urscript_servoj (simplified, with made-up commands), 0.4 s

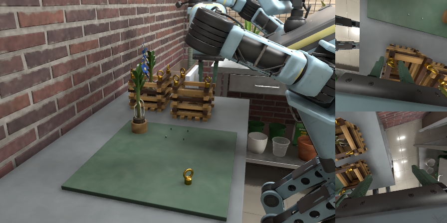R joints 158 41 -104 80 -64 106 -141, 534 -284 287, 0 0 -100, 0 -100 0, 110. L joints 144 23 -91 111 -67 90 -2, 407 52 165, 0 1 -100, 100 1 0, 40. Torso joints 357. Base. Camera 253 1066 433, 27 -89 -36, -96 -29 0
right: servoj([2.7637, 0.7152, -1.8130, 1.4002, -1.1175, 1.8492, -2.4528])
right: rq_move(0)
left: servoj([2.5132, 0.4079, -1.5960, 1.9377, -1.1755, 1.5718, -0.0345])
left: rq_move(163)
set_torso([0.357])
set_base([0.000, 0.000, 0.0000])

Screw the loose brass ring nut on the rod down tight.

right: servoj([2.7629, 0.7157, -1.8133, 1.4012, -1.1177, 1.8485, -2.4524])
left: servoj([2.6278, 0.4000, -1.7250, 1.9372, -1.1021, 1.4641, 0.8762])
left: rq_move(188)
set_base([0.000, 0.000, -0.0001])
